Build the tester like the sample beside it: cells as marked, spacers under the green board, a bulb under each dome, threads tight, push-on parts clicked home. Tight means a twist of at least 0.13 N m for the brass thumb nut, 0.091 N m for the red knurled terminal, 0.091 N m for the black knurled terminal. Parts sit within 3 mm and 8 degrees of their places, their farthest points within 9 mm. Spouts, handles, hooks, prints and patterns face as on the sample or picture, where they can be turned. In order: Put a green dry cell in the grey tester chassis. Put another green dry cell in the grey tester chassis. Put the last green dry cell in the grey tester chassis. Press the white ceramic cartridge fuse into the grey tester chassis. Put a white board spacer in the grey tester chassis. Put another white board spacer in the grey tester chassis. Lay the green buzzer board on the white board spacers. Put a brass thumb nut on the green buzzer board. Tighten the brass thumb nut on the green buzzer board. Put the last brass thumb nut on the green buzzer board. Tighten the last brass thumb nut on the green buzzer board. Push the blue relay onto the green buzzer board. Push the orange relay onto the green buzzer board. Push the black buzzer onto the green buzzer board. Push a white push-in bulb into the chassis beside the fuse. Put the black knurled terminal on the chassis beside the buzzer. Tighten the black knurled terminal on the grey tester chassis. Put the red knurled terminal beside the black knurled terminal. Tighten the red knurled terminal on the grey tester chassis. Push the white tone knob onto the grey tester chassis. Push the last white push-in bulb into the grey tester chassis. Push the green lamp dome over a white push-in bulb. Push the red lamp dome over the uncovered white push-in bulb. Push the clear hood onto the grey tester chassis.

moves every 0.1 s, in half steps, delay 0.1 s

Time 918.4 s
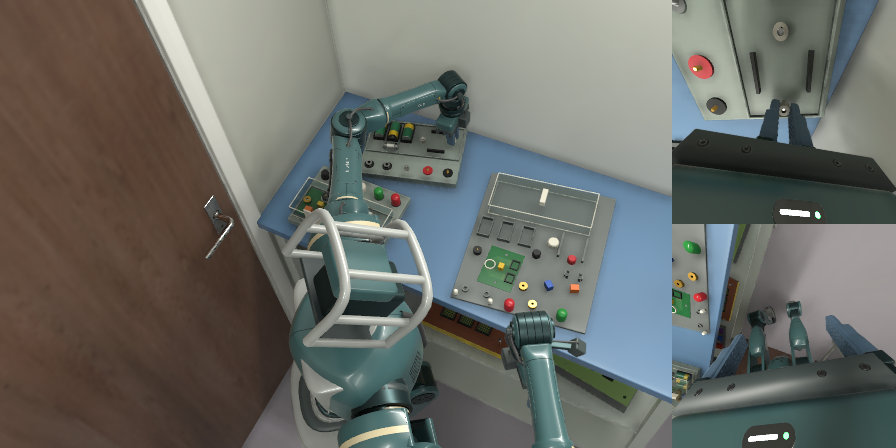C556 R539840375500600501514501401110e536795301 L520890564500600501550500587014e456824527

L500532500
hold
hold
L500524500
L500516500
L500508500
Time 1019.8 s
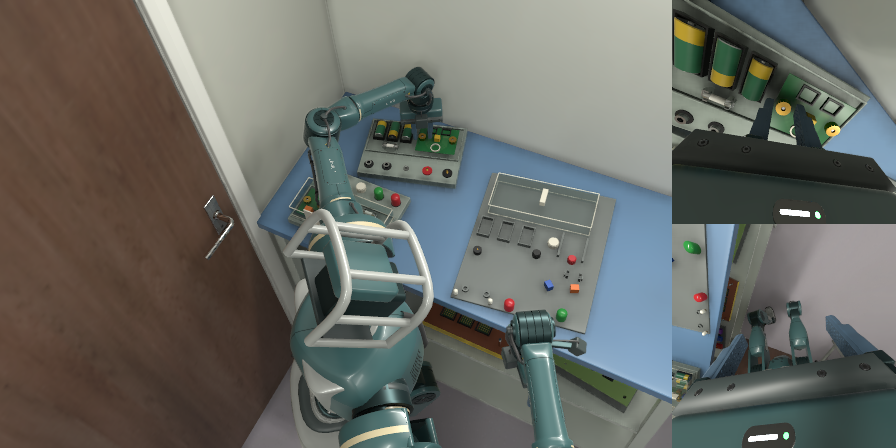C556 R539840375500600501514501401110e536795301 L499888569499600501600501498029e441819525

hold
hold
L502500500500508500500
L502500500500534500500
L502500500500552500500
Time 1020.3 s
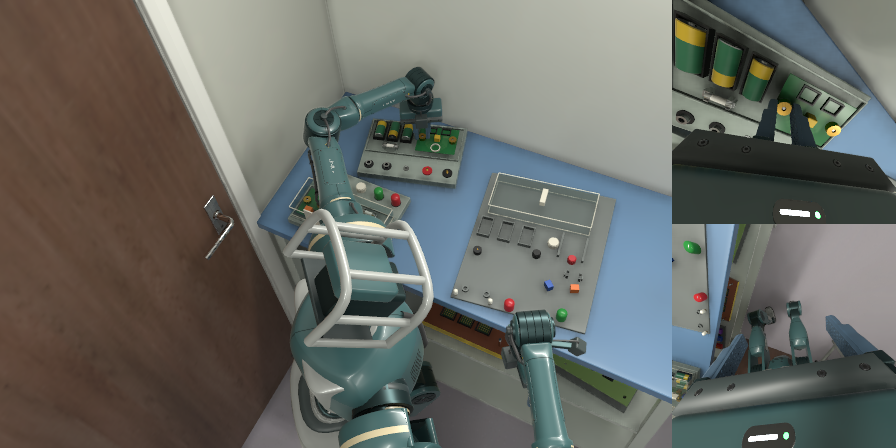C556 R539840375500600501514501401110e536795301 L499888569498600501600502496019e441819525

L500500500500538500500
hold
hold
L502500500500502500500
L502500500500508500500
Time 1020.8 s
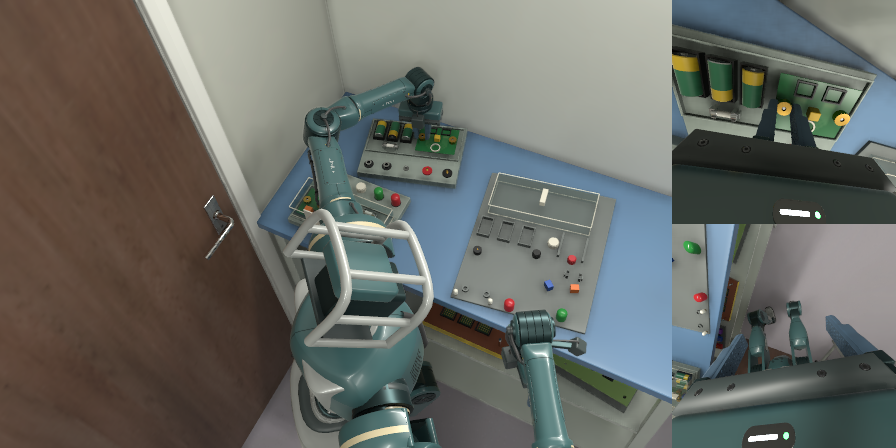C556 R539840375500600501514501401110e536795301 L499888569499600501596502472019e440818525

L502500500500514500500
hold
hold
hold
L500500500500502500510
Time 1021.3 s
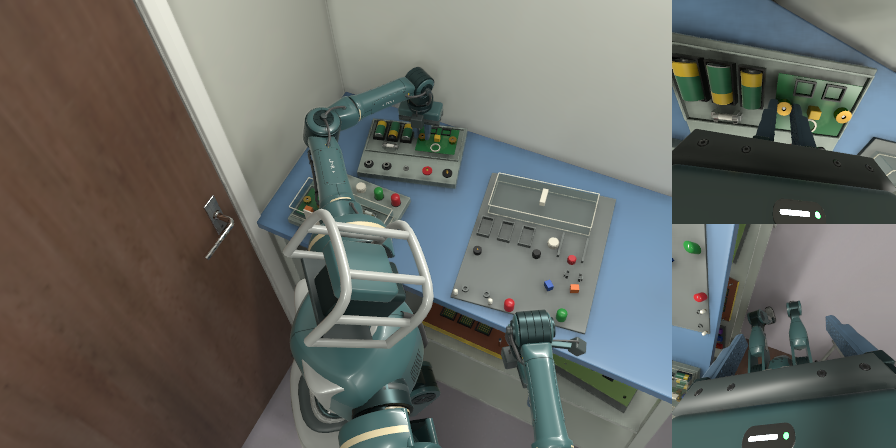C556 R539840375500600501514501401110e536795301 L499888569499600501594502467019e440818525

L500500500500502500507
hold
L500500500
L500494500
L500484500
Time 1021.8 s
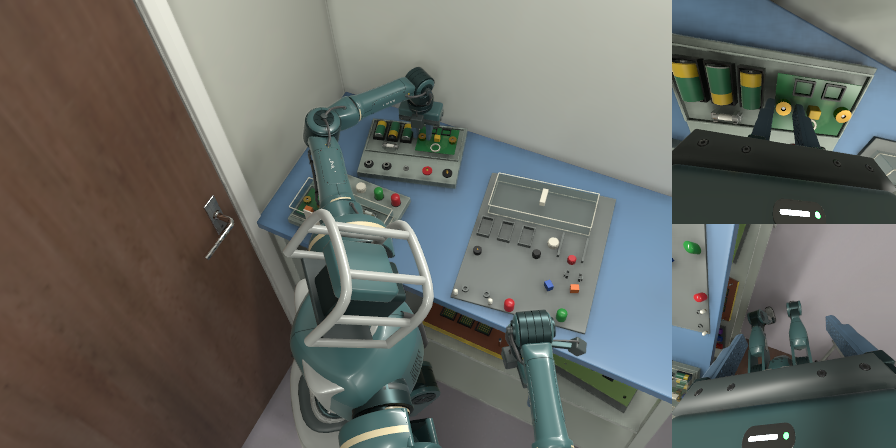C556 R539840375500600501514501401110e536795301 L499888569499600501594502466026e441818525

L504476492500500500505
L513474477500502500500e492504500
L525480455500504500500e496502500
L540488432500510500500e498500500
L549496415500514500500
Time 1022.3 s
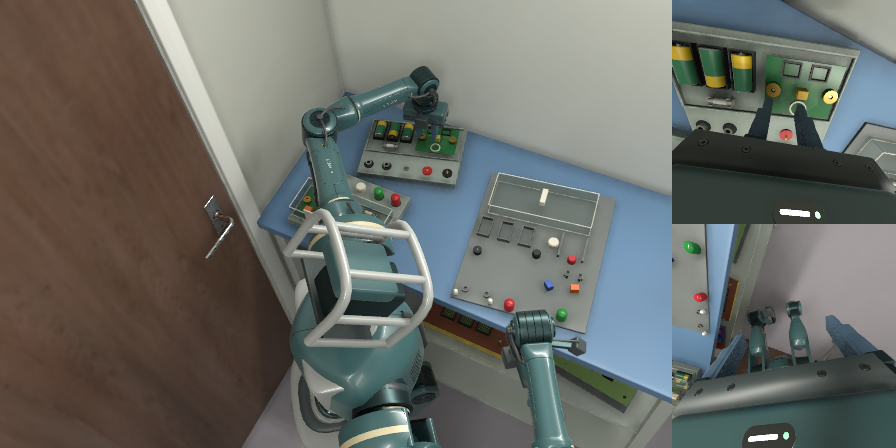C556 R539840375500600501514501401110e536795301 L503883562499600501593502464031e439818525

L555498407498518500500
L555500405498520500500
L555500403498520500500
L553500405500520500500
L555500403500522500500
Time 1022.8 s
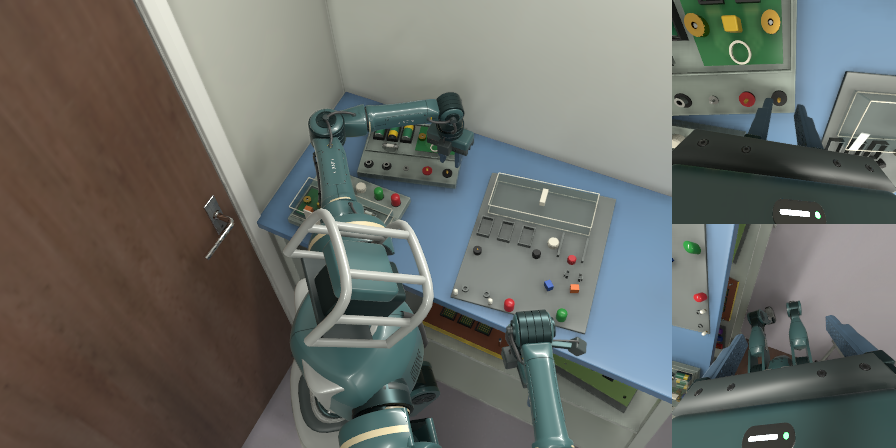C556 R539840375500600501514501401110e536795301 L518882537499600501585502448031e443821526

L555500405500520500500
L557500405498520500500
L555500403498520500500
L555502405500520500500
L555502405500520500500
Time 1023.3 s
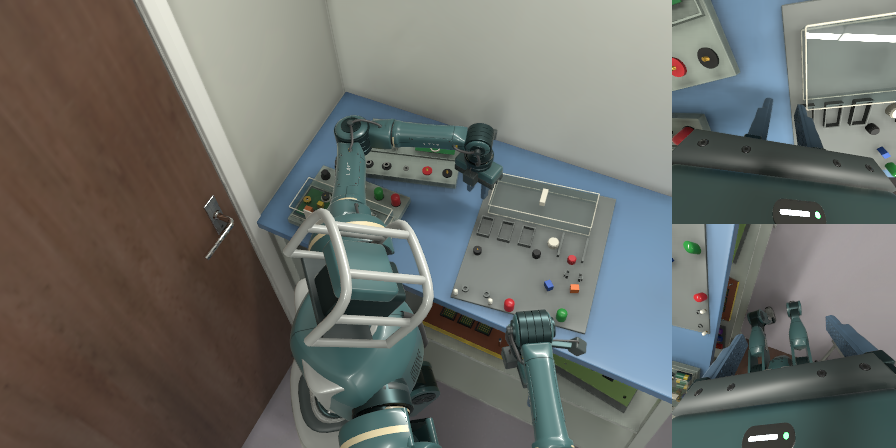C556 R539840375500600501514501401110e536795301 L533882511499600501574501433031e458830527

L555500403500520500500
L555500403498522500500e585528477
L555500403498522500500
L555500405500520500500
L555502405500520498500
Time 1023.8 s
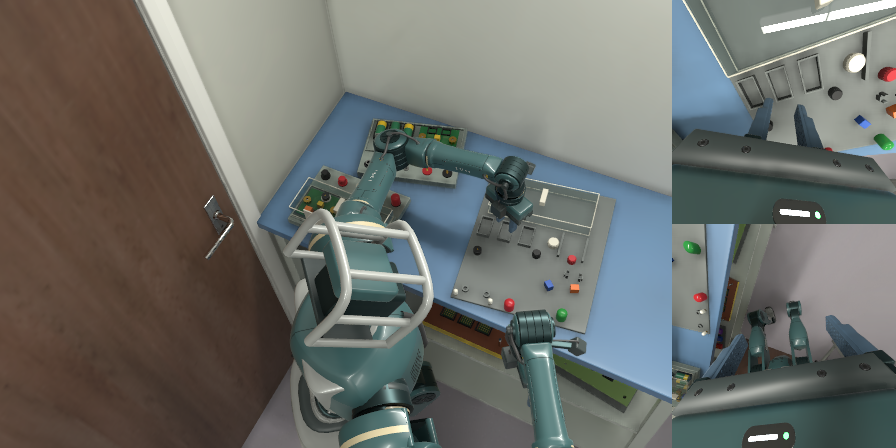C556 R539840375500600501514501401110e536795301 L548882485499600501560501420031e481839521

L555500405500520498500
L555500405500520500500
L553504407500520500500
L551512411500520500500
L542522426500520500500
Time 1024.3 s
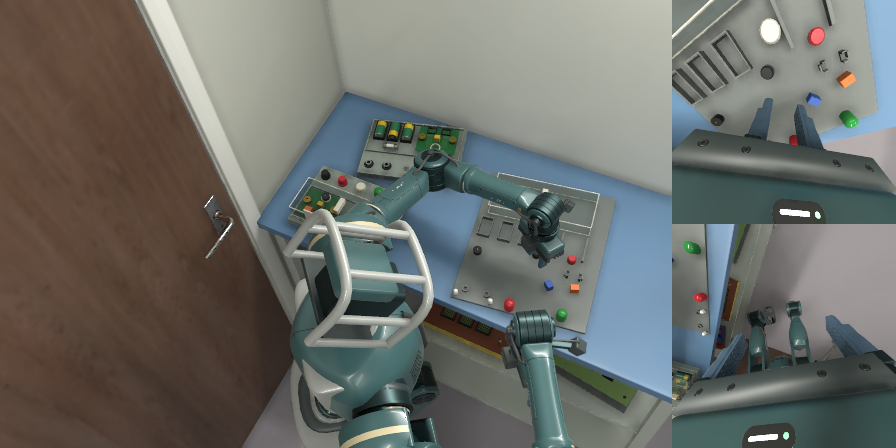C556 R539840375500600501514501401110e536795301 L563883460500600502544502410031e504844507

L529530452498520498500
L515528475498518498500
L504518492500512498500
L500508498500506500500
hold
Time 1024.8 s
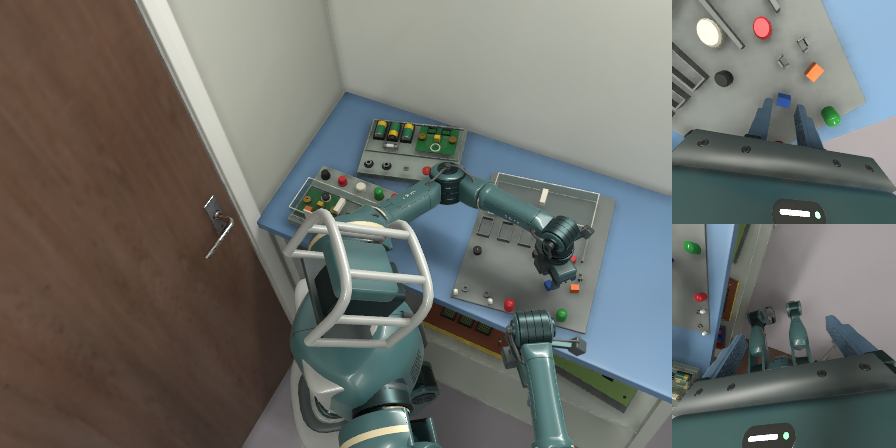C556 R539840375500600501514501401110e536795301 L568889451501600502530501405031e512846498

hold
L500500500
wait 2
L498506500
L498514500498500500500
L498526500
L500532500
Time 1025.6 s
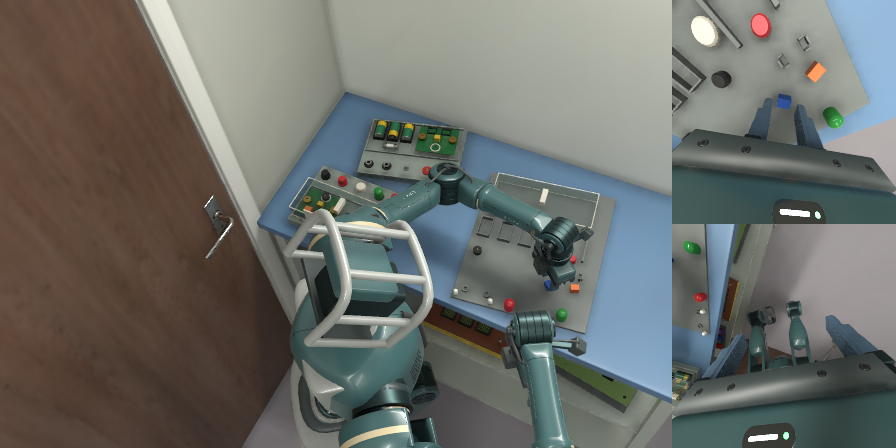C556 R539840375500600501514501401110e536795301 L568891451500600501529501404031e511847498

L500528500
L500518500
L500510500
hold
hold
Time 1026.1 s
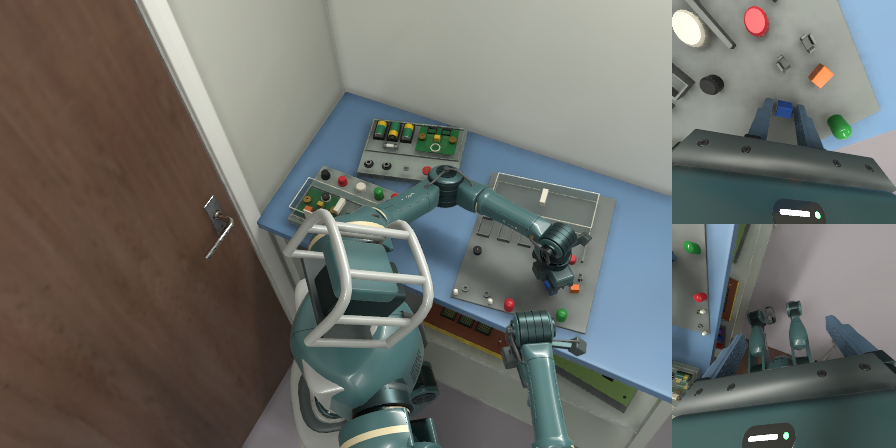C556 R539840375500600501514501401110e536795301 L568897451500600500529500404031e510849498

L500500500500500500469
hold
hold
hold
hold
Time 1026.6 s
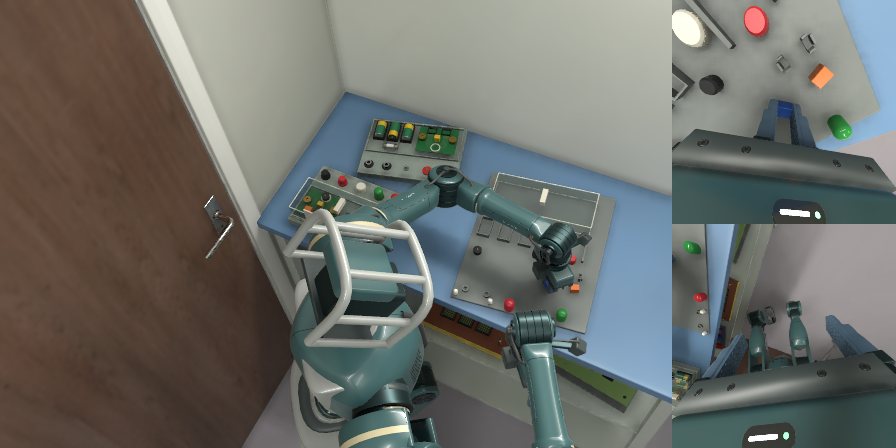C556 R539840375500600501514501401110e536795301 L568897451500600500529500404018e510849498

hold
L500488500
L498474500
L498452506
L493440516500498500500
L480442539500490500500
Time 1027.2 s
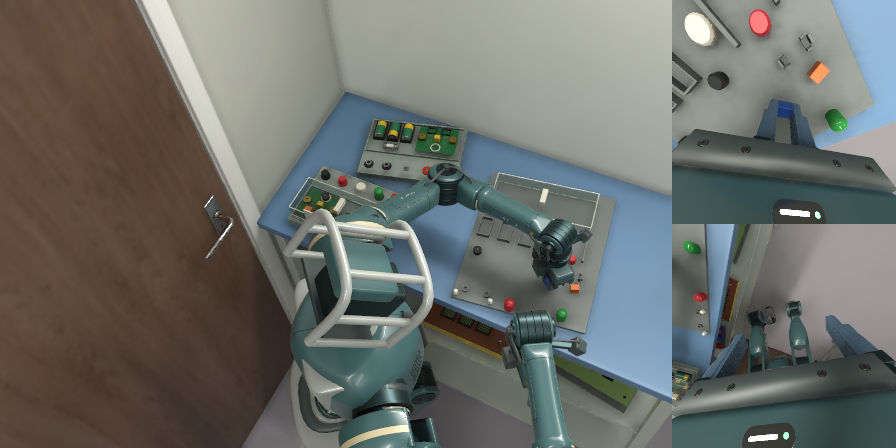C556 R539840375500600501514501401110e536795301 L567891451500600501529500404018e510847499

L468456566500482500500e459468552
L459472586500476500500e440468563
L455488592500474502500e431478560
L453498594500472502500
L452500598500472500500
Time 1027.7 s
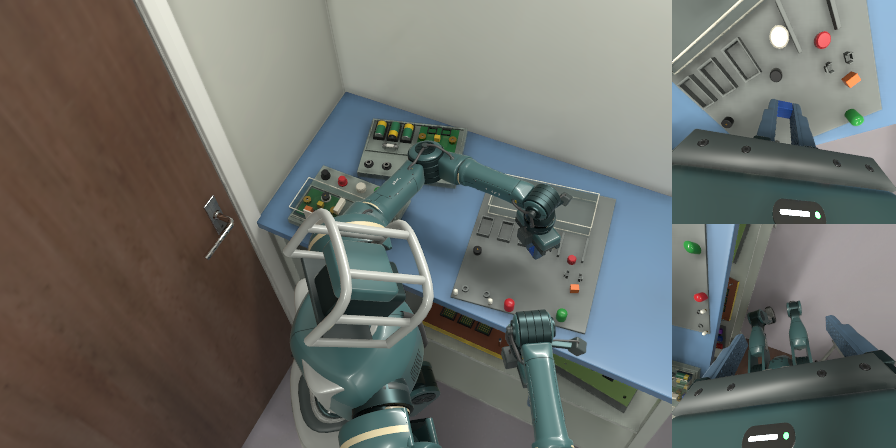C556 R539840375500600501514501401110e536795301 L559881469500600501545500411018e499840512

L452500598500472500500
L453500596500472500500
L453500596500472502500
L452500598500470502500
L452500598500470500500
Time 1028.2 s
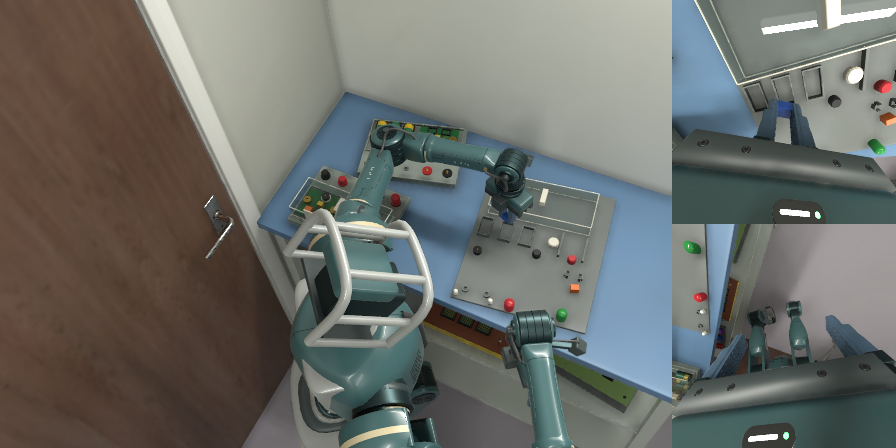C556 R539840375500600501514501401110e536795301 L546881495500600500567500425018e477836523

L452500598502472500500
L452500598502472500500
L453500596500472500500
L453500596500472500500
L453500596502472500500
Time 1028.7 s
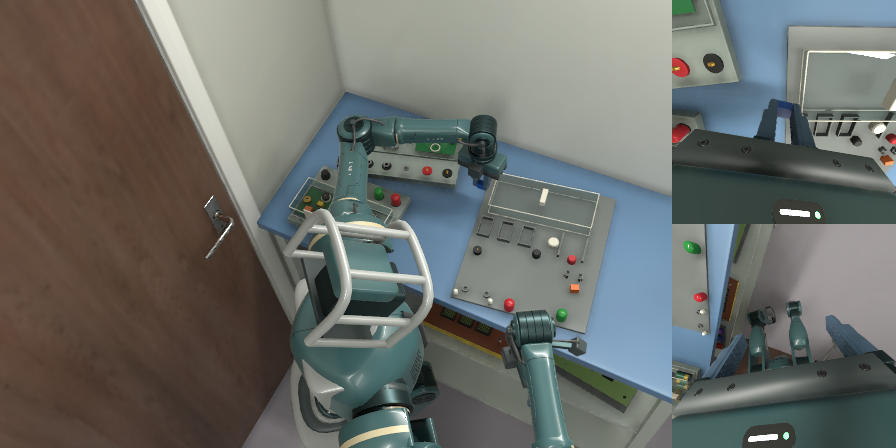C556 R539840375500600501514501401110e536795301 L533881521500600500584500446018e458829527

L452500598502472500500
L453500596500472500500
L452500598500474500500
L452500598502480500500
L453500596502488500500
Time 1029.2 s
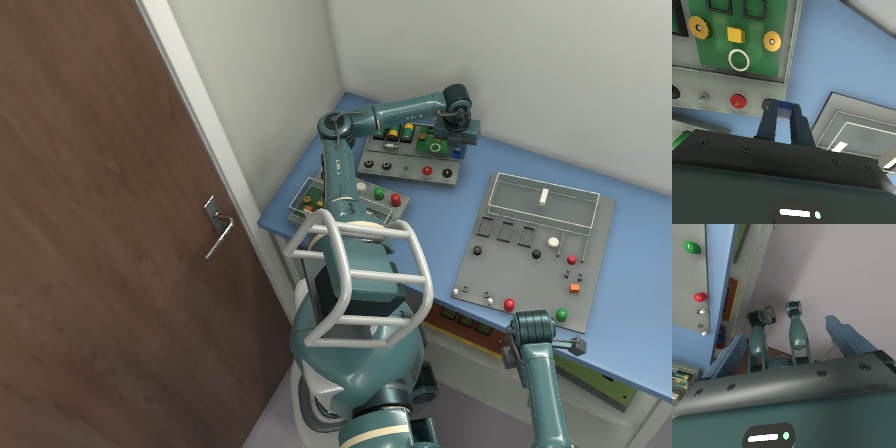C556 R539840375500600501514501401110e536795301 L520881547500600500595500469018e448824527

L453500594500494500500
L457502586
L464506572
L475508551
L486508529
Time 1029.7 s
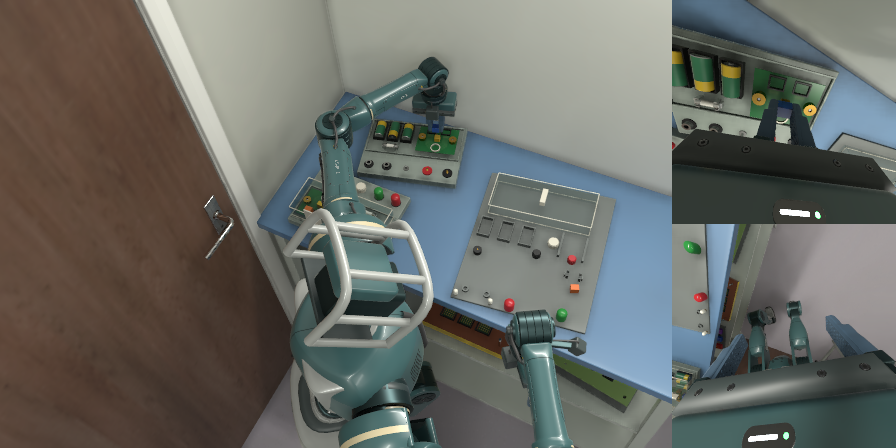C556 R539840375500600501514501401110e536795301 L508882570500600500597500475018e447824526

L495506512
L498502504
hold
hold
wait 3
L502510500
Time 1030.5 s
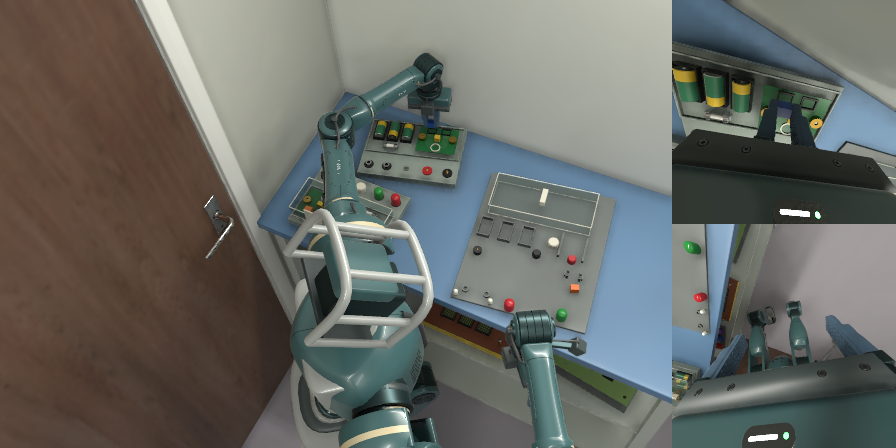C556 R539840375500600501514501401110e536795301 L506883574499600500597501475018e448824527

L502518500500498502500
L502524500
L500522500
L498520500
L500516500
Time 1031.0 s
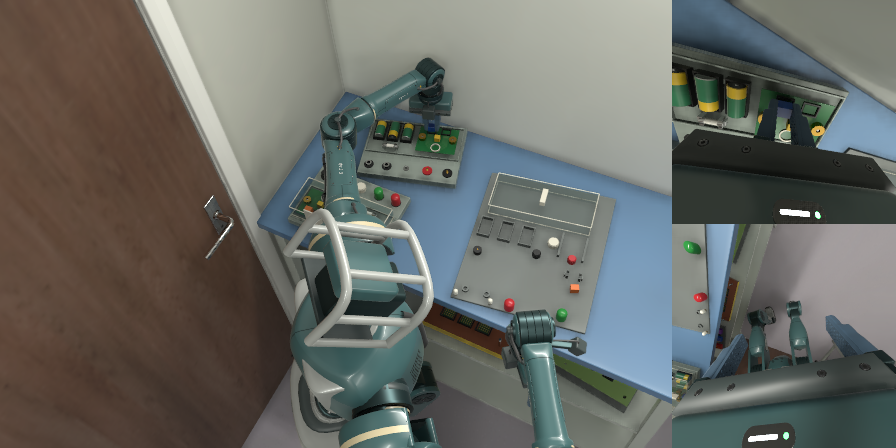C556 R539840375500600501514501401110e536795301 L506888574499600500597502476018e450825527

L500510500
L498508500500500500500
hold
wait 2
L498512500
L498516500
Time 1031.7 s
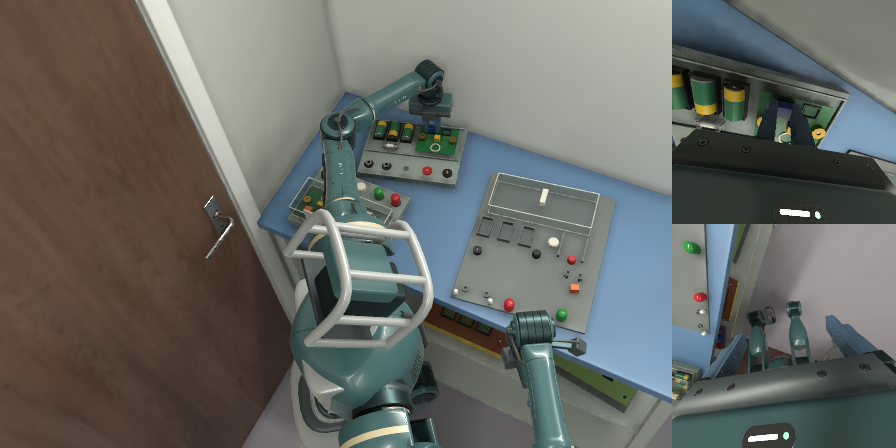C556 R539840375500600501514501401110e536795301 L506889575500600501597501476018e449825527

L498520500
L498526500
L498530500
L498534500
L498538500
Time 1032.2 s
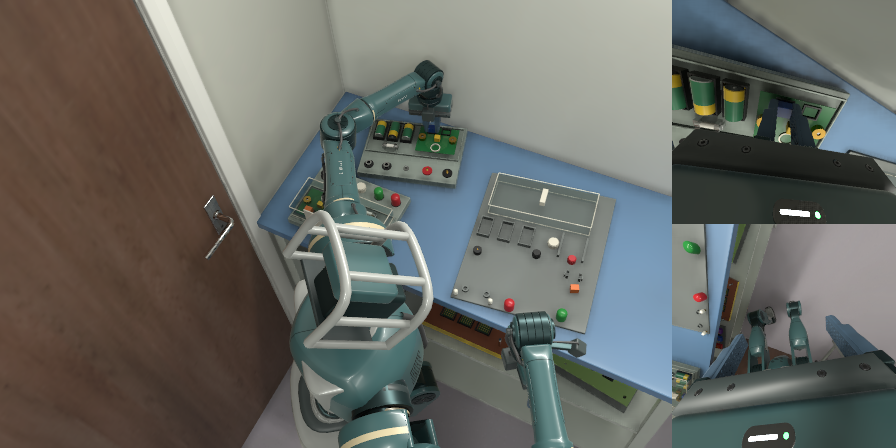C556 R539840375500600501514501401110e536795301 L507889575500600501597500476018e449825527

L498544500
L500506502498500502500
hold
hold
hold
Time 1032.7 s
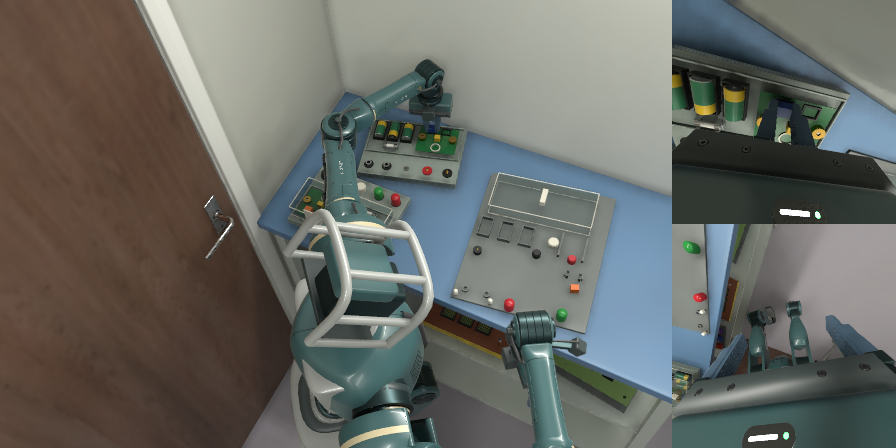C556 R539840375500600501514501401110e536796301 L507889575499600500597500476018e450826527

hold
hold
L498504500
L498502500
L498500500500500502500
hold
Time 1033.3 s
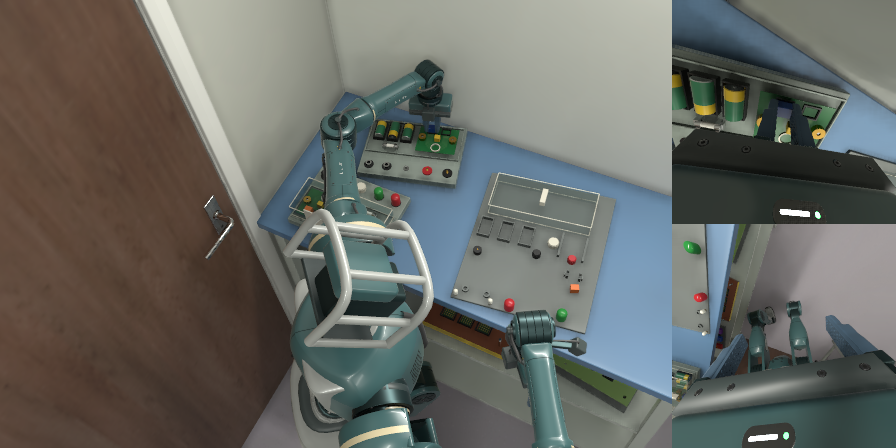C556 R539840375500600501514501401110e536795301 L507889575500600500597500476018e449825527

hold
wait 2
L498500500500500500510
L498500500500500500507
hold
hold
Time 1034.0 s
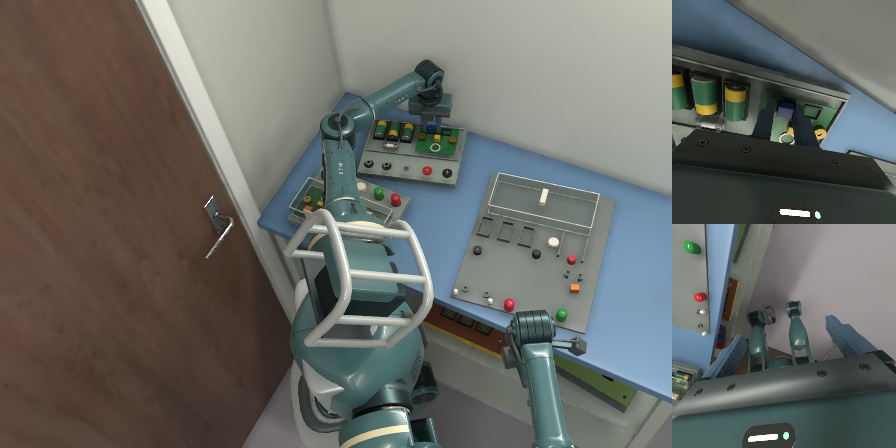C556 R539840375500600501514501401110e536795301 L506889575499600500597501476025e449825527

L502494500
L502482498
L504474492500500500507
L509470484
L522476465
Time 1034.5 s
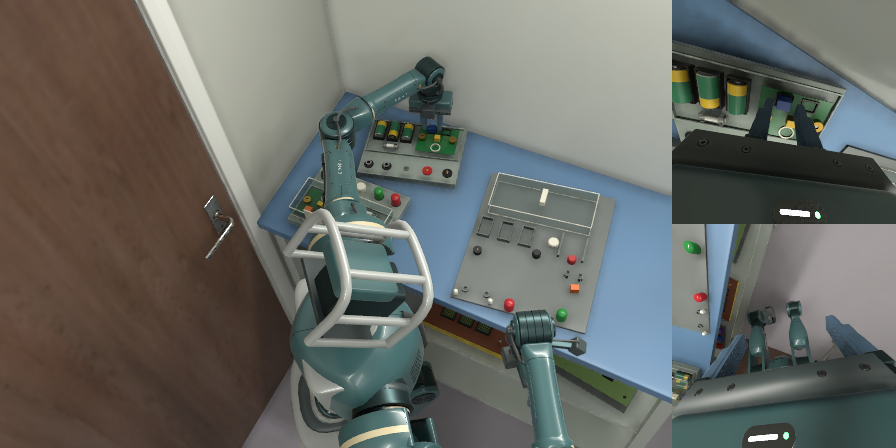C556 R539840375500600501514501401110e536795301 L507885574499600501597501476032e449825527

L538484438
L549492419500498500500
L553498407
L555500403
L557500403498498500500
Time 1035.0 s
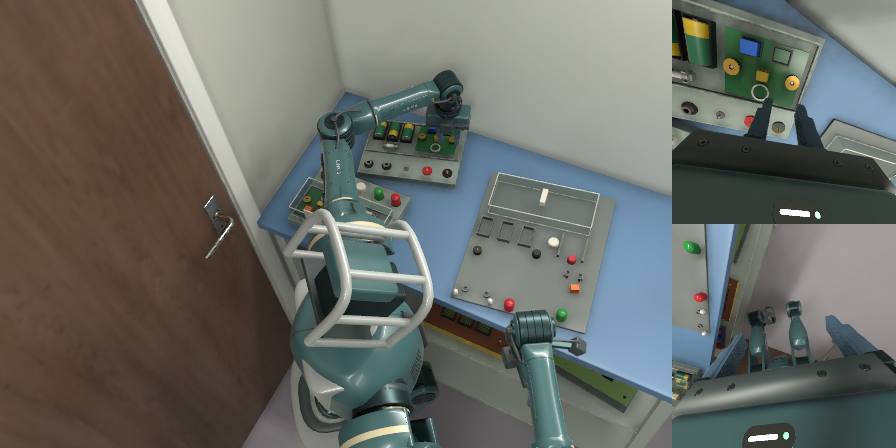C556 R539840375500600501514501401110e536795301 L518882554499600501597501477032e448824527

L557500405
L557502403500498500500
L557502405500496500500
L557500403
L557500405498498500500
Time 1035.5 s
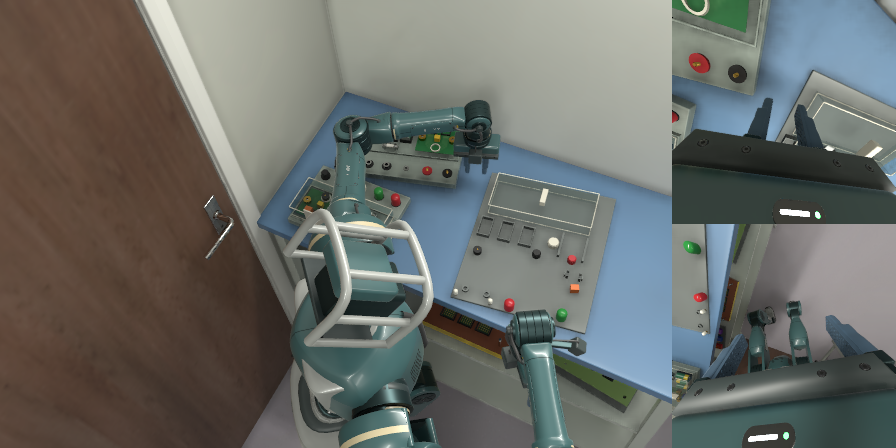C556 R539840375500600501514501401110e536795301 L534882529499600501598501480032e458830527

L557500403e565522490
L557500403500498500500
L557500403500498500500
L555502405500498500500
L555502405500498500500
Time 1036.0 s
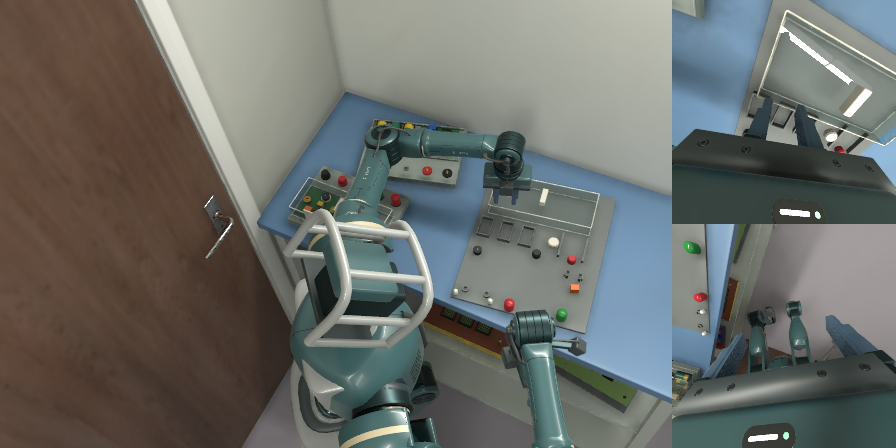C556 R539840375500600501514501401110e536795301 L549882503499600501598501481032e476837523

L557500405500498500500
L557500403498498500500
L557500405
L555500405500498500500
L555500403
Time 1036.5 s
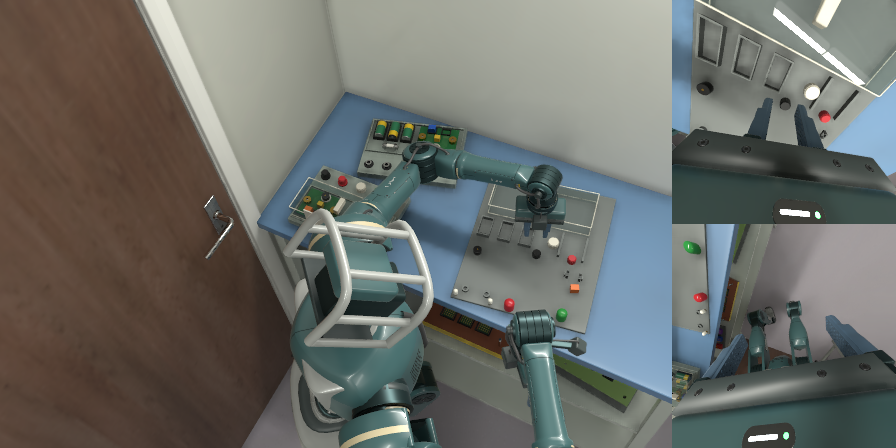C556 R539840375500600501514501401110e536795301 L564882477499600501599501483032e498842512

L555502403500498498500
L555506407500496498500
L553514411
L544522428
L529532452500498500500
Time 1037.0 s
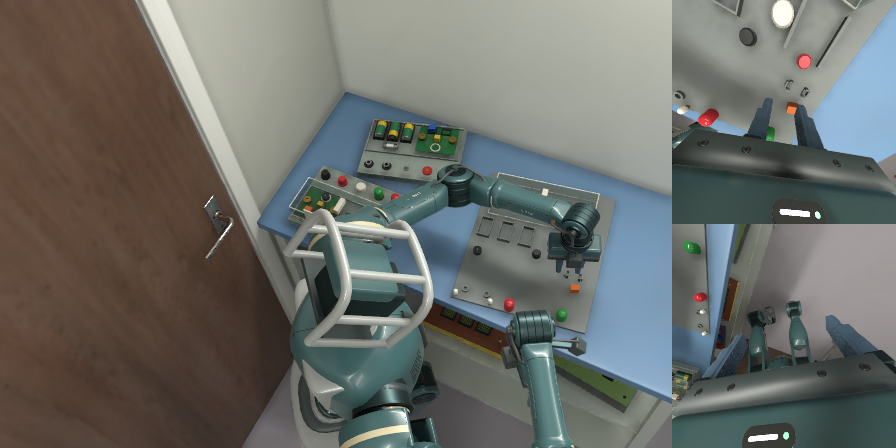C556 R539840375500600501514501401110e536795301 L579884452499600501599501485032e516843493

L515530477
L504522492
L500510498
hold
L500500500
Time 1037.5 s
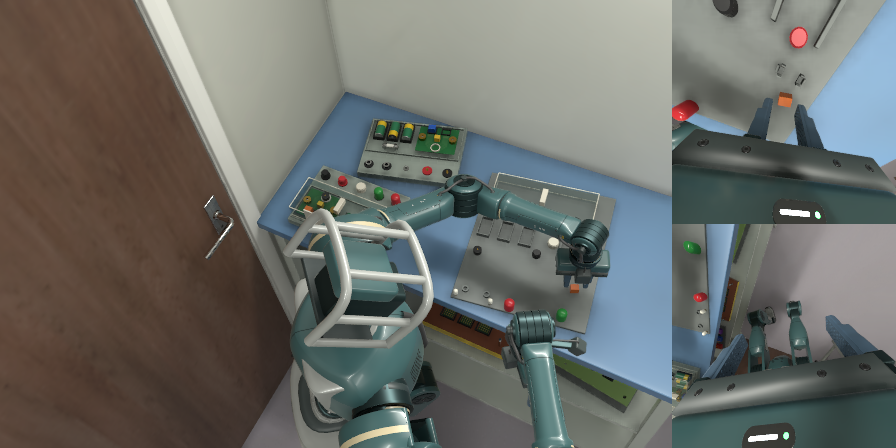C556 R539840375500600501514501401110e536795301 L582890447499600501599501487032e520845487

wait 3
L502506502500498498500
L502514502498496498500
L500524502
L500530502500498500500
L500526500
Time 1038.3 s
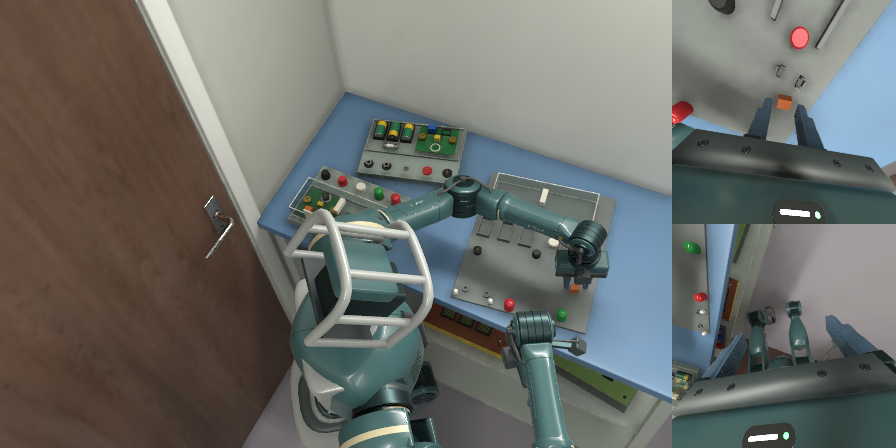C556 R539840375500600501514501401110e536795301 L582892448500600500599500488032e519846488

L500518500
L500508500
hold
L500500500500500500468
hold
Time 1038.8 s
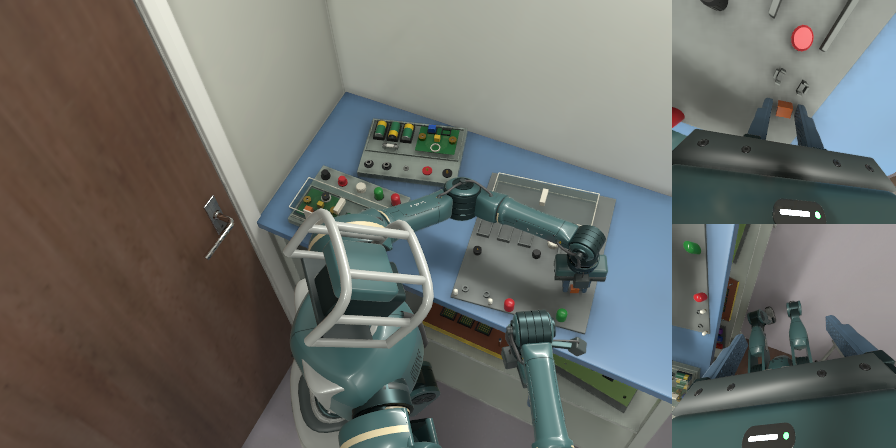C556 R539840375500600501514501401110e536795301 L582896448500600500599500489032e519848487

hold
hold
hold
hold
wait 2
L500488500
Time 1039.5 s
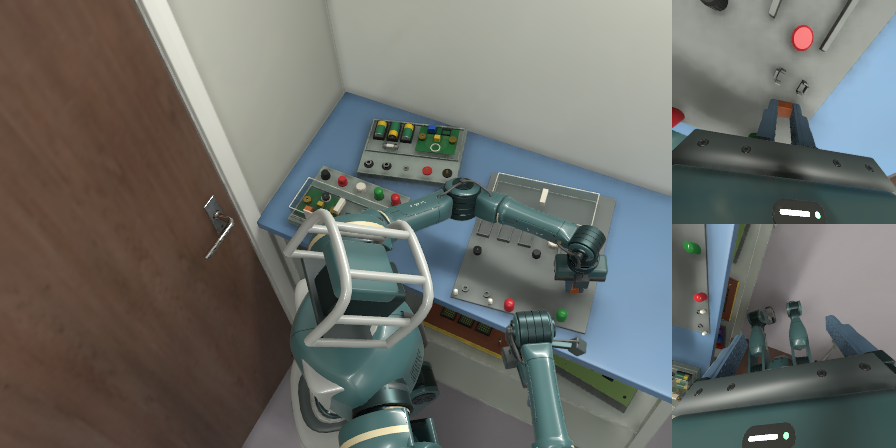C556 R539840375500600501514501401110e536795301 L582896448500600500599500489018e519848487

L500474500
L498450506
L491436516
L478436541
L464452566500502500500
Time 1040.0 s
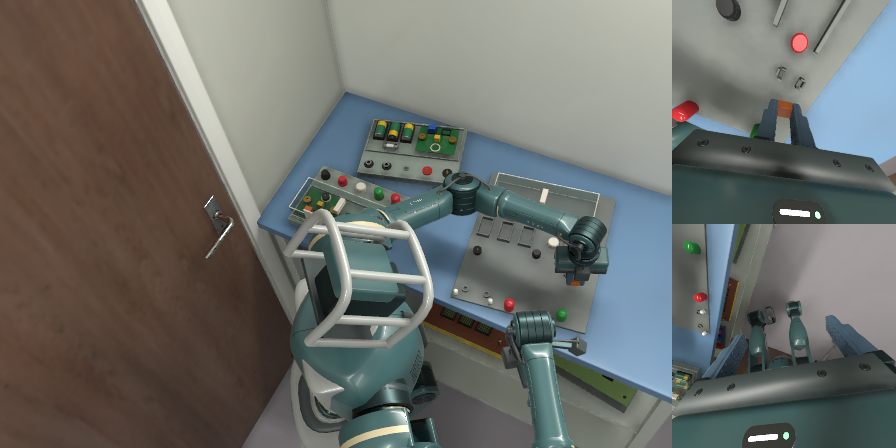C556 R539840375500600501514501401110e536795301 L581887449500600501599500489018e519844489

L457472586e450478571
L451488593500504502500e440482573
L448496597
L448502597
L448500597500502500500
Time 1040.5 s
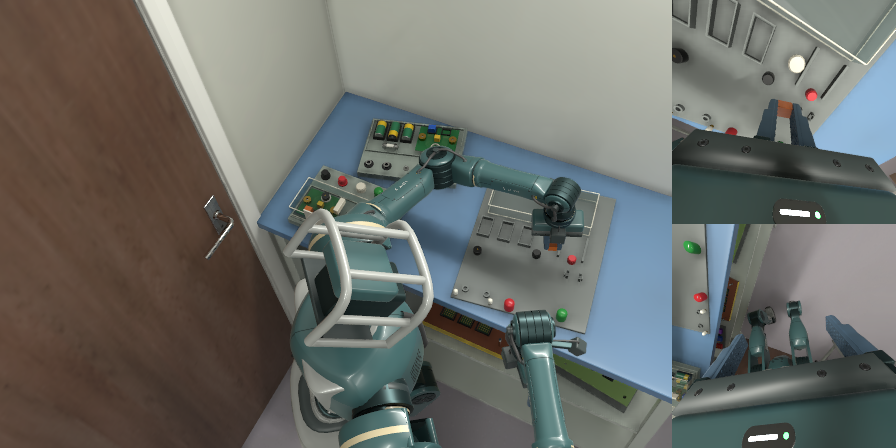C556 R539840375500600501514501401110e536795301 L570880471500600500599500486018e505839507

L449500595500504500500
L448500597
L448500597500502500500
L448500597500502500500
L450500597500504502500
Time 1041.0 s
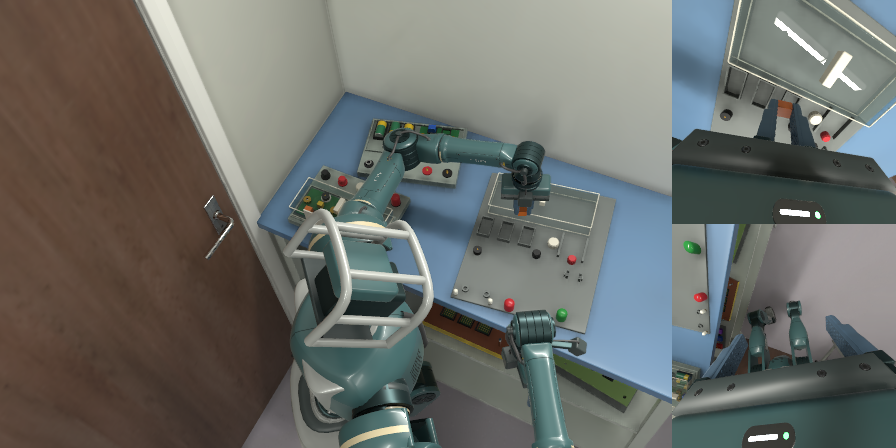C556 R539840375500600501514501401110e536795301 L556880498500600500599500484018e485837520

L450500597
L448500597500502500500
L448500597502502500500
L449500595502504500500
L448500597
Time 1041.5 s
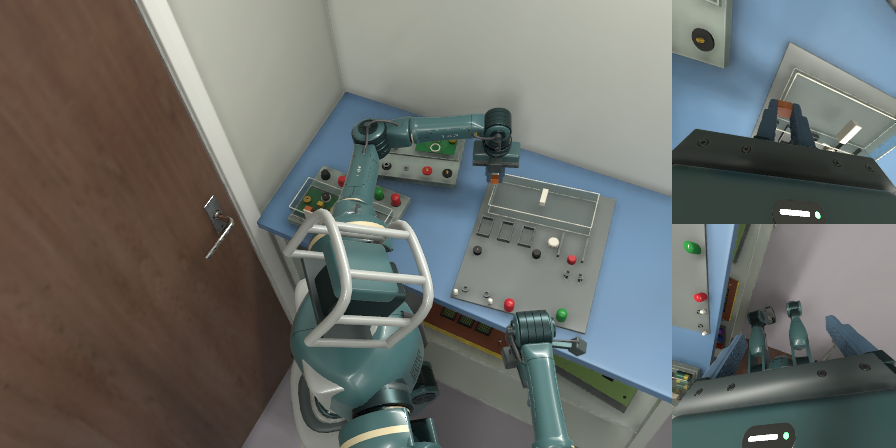C556 R539840375500600501514501401110e536795301 L542880524500600500598500482018e467832526

L448500597500502500500
L448500597500502500500
L448500599
L448500597502502500500
L451500595502504500500
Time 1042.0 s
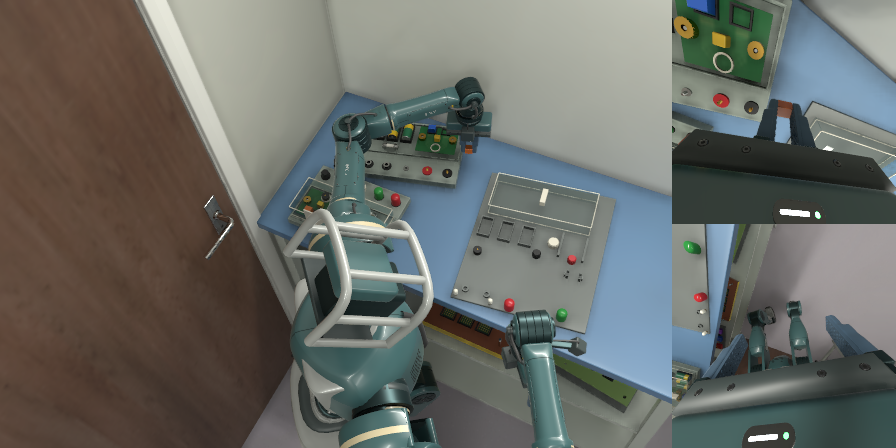C556 R539840375500600501514501401110e536795301 L528880550500600500598500479018e457828527

L453504588
L460508574500502500500
L473510551
L486512529502502500500
L493508514
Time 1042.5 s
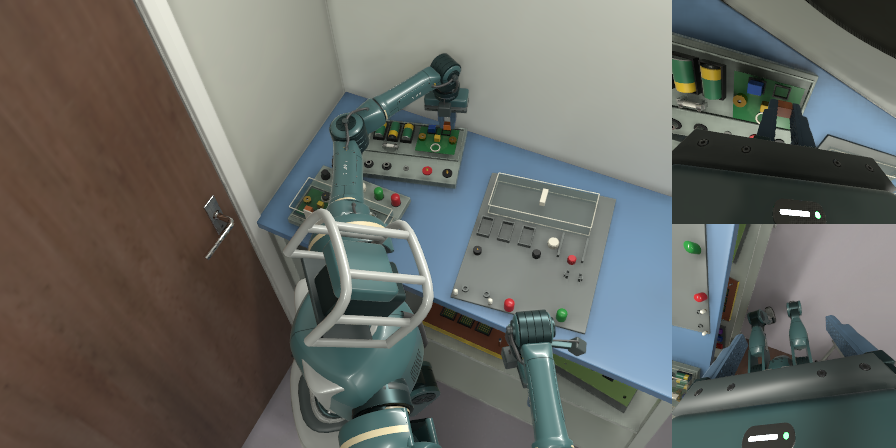C556 R539840375500600501514501401110e536795301 L517881571500600500597500477018e456828527

hold
hold
hold
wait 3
L502506498
L502512498498500502500
